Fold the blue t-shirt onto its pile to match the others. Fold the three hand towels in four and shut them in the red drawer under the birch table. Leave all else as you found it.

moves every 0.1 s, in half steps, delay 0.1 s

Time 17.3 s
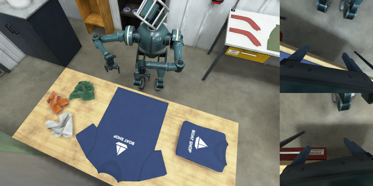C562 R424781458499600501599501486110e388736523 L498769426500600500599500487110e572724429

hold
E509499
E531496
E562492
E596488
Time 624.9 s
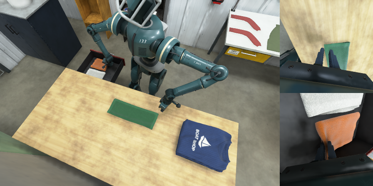C562 R392813506460585534415452522011e391699512 L538756346488598487436482425017e605660364

R504508499
hold
R500500500500498500500
hold
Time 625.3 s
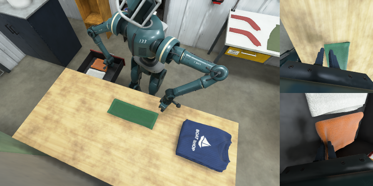C562 R394815506460585535415451521011e392701509 L538756346488598487436482425017e605660364

hold
R502500498500500500512
R507500497
R509500497
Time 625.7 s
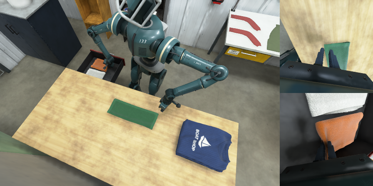C562 R394815506460585534415451521016e392701510 L538756346488598487436482425017e605660364

R507500497
R509500497
R511500496
R515500494
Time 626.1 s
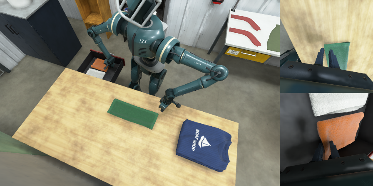C562 R396815505460585534415451521023e392702509 L538756346488598487436482425017e605660364

R517498493
R517496493
R517490493
R515472494497502493500
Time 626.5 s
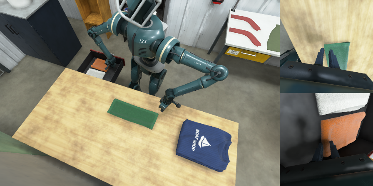C562 R399815504460585534415451521023e392703509 L538756346488598487436482425017e605660364

R511454494496504487500
R505446495492506485500
R503444494491506482504
R497444493491504482500
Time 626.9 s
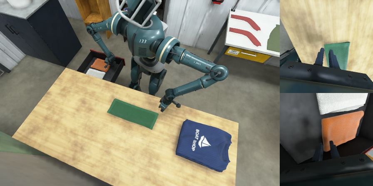C562 R401807502467589532412458524023e390695514 L538756346488598487436482425017e605660364

R491444492489504482507
R489446494487504482500
R487446492487504482503
R488448488488504484500
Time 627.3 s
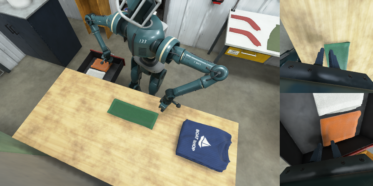C562 R400795501481595526408473530030e392681525 L537756346488598487436482425017e605660364

R488448486488502486504
R489448480488502488500
R489448478489502490504
R488450474489502490500
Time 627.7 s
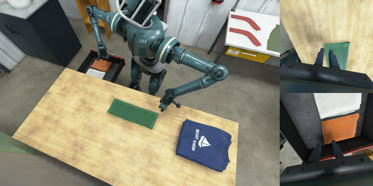C562 R398783498492598517407486534037e397670535 L538756346488598487436482425017e605660364

R486450471489502490505
R487450469489502490500
R489454470491502491500
R491472478495500493500
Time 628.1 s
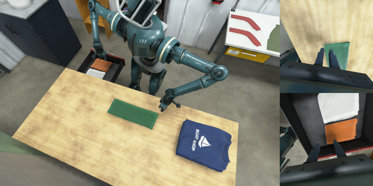C562 R396772492499600509407496535046e402665540 L538756346488598487436482425017e605660364

R497490491
hold
hold
hold
R502494488498502500500
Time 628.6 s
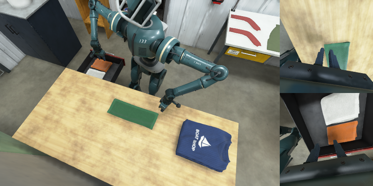C562 R395769490502600507406500535046e403664541 L538756346488598487436482425017e605660364

R504488472496502501500
R508480453496500501500
R512476439496500501503
R516470426493500503500
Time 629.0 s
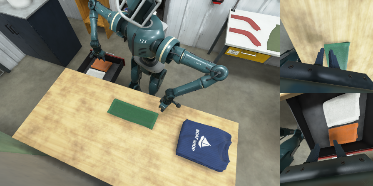C562 R396766484502600505407500536046e401664540 L538756346488598487436482425017e605660364

R521468418491500503500
R524468413491502503500
R526472413491502503500
R528478413491500503500
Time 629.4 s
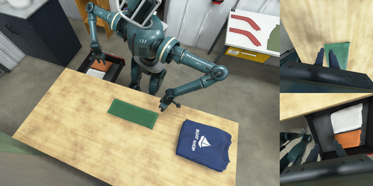C562 R400760467500600500407500537049e396669533 L538756346488598487436482425017e605660364

R532484416491500503500e460526433
R534488416
R535490419496500501500
R541494420496500501500
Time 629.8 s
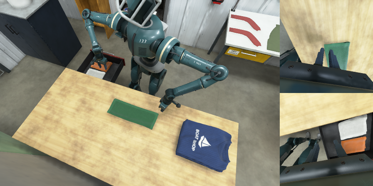C562 R406756449498600494407500537049e388675520 L538756346488598487436482425017e605660364

R543494420496500501500
R546492418496500501500
R548494419496500501500e486526397
R550494419496500501500e492522395
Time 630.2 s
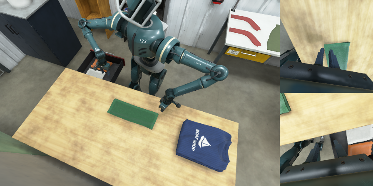C562 R415754432497600492407500537049e382682500 L538756346488598487436482425017e605660364

R549496421496500501500e500520397
R551496419496500501500
R551496421496500501500
R553496421496500501500
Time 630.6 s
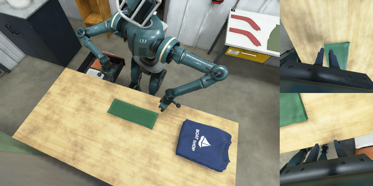C562 R426753415495599489407500537049e382686478 L538756346488598487436482425017e605660364

R553498423496500501500
R553498421496500501500
R553500421496500501500e536508415
R553502421
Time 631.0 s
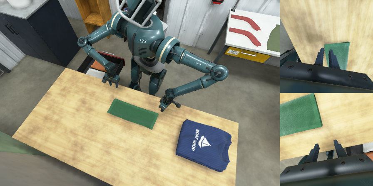C562 R437753398494599486407500537049e388691458 L538756346488598487436482425017e605660364

R555504420496498501500
R557506420
R560508418
R559512420498500502500
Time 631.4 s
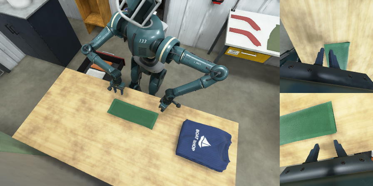C562 R449753381494599484407500537049e398693441 L538756346488598487436482425017e605660364

R557516424496500501500
R554518426
R552520429496500501500
R547526437
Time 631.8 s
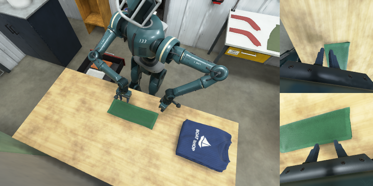C562 R461757365493598483407500537049e413695427 L538756346488598487436482425017e605660364

R539534444
R532544452
R526554464
R516550474
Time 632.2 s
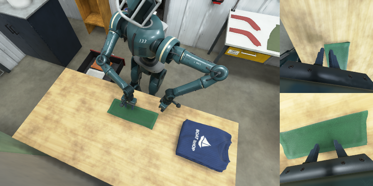C562 R471764353493598483407500537049e428697420 L538756346488598487436482425017e605660364

R509536483
R504518490
R502506498498500500500
hold
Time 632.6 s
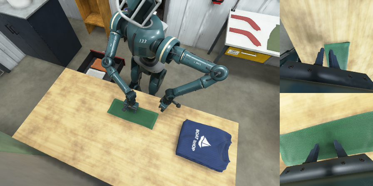C562 R473772349493598483407500537049e435700418 L537756346488598487436482425017e605660364

hold
R498514498
R498526498
R500532498502498500500
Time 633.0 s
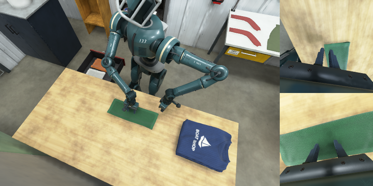C562 R473773349493598482407500537049e435701419 L538756346488598487436482425017e605660364

R500528498
R500518500
hold
hold
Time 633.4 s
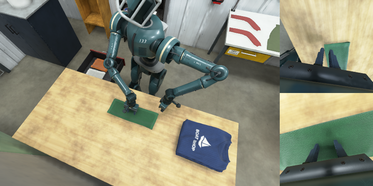C562 R473778349493598483407500536049e438703419 L538756346488598487436482425017e605660364

hold
R498502500
R500506500
R500508500
R500506500
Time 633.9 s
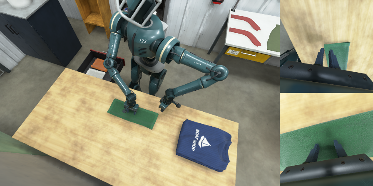C562 R473779349493598483407500536049e438703419 L538756346488598487436482425017e605660364

R500506500
R500508500
R500508500
R500508500
